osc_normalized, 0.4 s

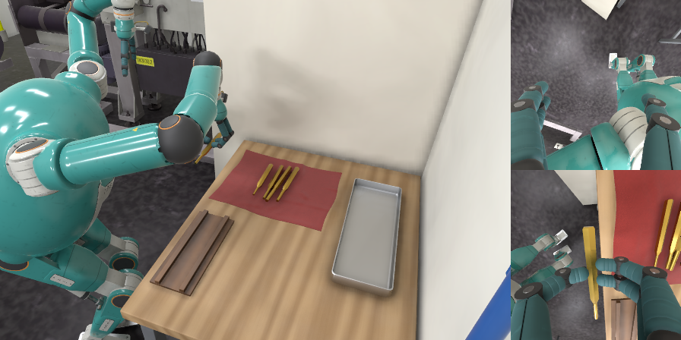R 457 -22 982, 0 -1 -100, 87 -49 1, 8, tips 0 -18 130, 12 8 131, -12 8 131. L 198 328 1099, -11 -1 -99, 0 -100 1, 126, tips 0 75 145, 12 -74 147, -12 -74 147. Base. Camera 442 -946 1583, 12 79 -60, 99 -14 1

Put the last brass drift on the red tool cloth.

[0.000, 0.000, 0.000, 0.000, 0.000, 0.000, 1.00, 0.000, 0.000, 0.000, 0.000, 0.000, 0.000, 0.000, 0.000, 0.000, 0.000, 0.000, 0.000, 0.000, 0.000, 0.000, -1.00, 0.000, 0.000, 0.000, 0.000, 0.000, 0.000, 0.000, 0.000, 0.000, 0.472, -0.259, 0.000]
